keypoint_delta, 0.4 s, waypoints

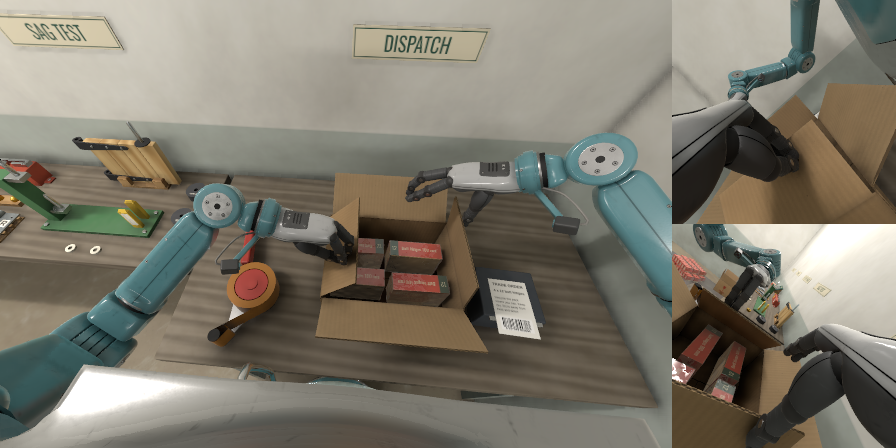R 195 389 315, -30 95 11, -89 -32 31, 96, tips 14 -14 122, 21 104 125, 4 106 126. L 9 427 229, 51 86 -6, -86 52 5, 0, tips 15 -40 124, 21 -49 125, 4 -49 125. Base. Head 5 54. Camera 605, 0 81 58, 100 0 0

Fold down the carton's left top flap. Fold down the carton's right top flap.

R434530504522494502519521461t502504502i500501500m500500500 L522547499505498500504497497t502484494i499510495m500504498 B500500500
